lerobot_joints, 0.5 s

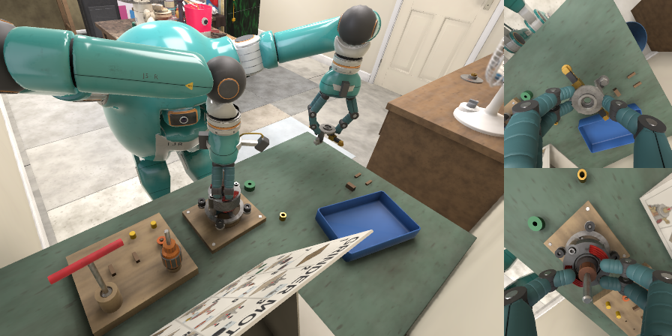R joints 148 55 -97 104 117 -80 106, 475 -55 105, 1 1 -100, 85 -52 0, 29, tips 0 -24 129, 12 22 131, -12 22 130. L joints 132 86 -73 111 -67 101 113, 461 248 158, 0 -1 -100, 57 82 0, 35, tips 0 26 145, 12 -25 147, -12 -27 147. Torso joints 316. Base. Camera 854 -263 526, -62 45 -65, 54 84 7
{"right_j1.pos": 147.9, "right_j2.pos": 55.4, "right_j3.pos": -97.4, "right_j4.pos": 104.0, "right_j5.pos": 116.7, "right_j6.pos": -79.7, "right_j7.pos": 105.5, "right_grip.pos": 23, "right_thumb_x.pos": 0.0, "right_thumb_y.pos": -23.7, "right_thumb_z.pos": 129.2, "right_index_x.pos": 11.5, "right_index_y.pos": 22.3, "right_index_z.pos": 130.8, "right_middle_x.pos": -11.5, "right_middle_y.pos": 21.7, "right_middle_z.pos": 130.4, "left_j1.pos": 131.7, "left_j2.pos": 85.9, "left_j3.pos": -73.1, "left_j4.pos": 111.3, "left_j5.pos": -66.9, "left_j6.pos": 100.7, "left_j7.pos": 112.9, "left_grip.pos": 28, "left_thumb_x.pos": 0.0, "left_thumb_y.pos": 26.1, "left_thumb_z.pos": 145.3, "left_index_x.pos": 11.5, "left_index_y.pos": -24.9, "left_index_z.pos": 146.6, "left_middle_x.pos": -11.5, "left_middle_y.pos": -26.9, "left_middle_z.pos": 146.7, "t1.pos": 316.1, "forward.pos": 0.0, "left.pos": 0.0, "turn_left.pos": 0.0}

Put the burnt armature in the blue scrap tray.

{"right_j1.pos": 148.6, "right_j2.pos": 55.3, "right_j3.pos": -98.8, "right_j4.pos": 104.1, "right_j5.pos": 117.1, "right_j6.pos": -78.5, "right_j7.pos": 105.2, "right_grip.pos": 23, "right_thumb_x.pos": 0.0, "right_thumb_y.pos": -23.6, "right_thumb_z.pos": 129.2, "right_index_x.pos": 11.5, "right_index_y.pos": 21.9, "right_index_z.pos": 130.7, "right_middle_x.pos": -11.5, "right_middle_y.pos": 21.8, "right_middle_z.pos": 130.3, "left_j1.pos": 131.7, "left_j2.pos": 85.9, "left_j3.pos": -73.1, "left_j4.pos": 111.3, "left_j5.pos": -66.9, "left_j6.pos": 100.7, "left_j7.pos": 112.9, "left_grip.pos": 16, "left_thumb_x.pos": 0.0, "left_thumb_y.pos": 15.2, "left_thumb_z.pos": 142.3, "left_index_x.pos": 11.5, "left_index_y.pos": -16.1, "left_index_z.pos": 144.6, "left_middle_x.pos": -11.5, "left_middle_y.pos": -18.0, "left_middle_z.pos": 144.7, "t1.pos": 316.5, "forward.pos": 0.1, "left.pos": 0.0, "turn_left.pos": 0.0}
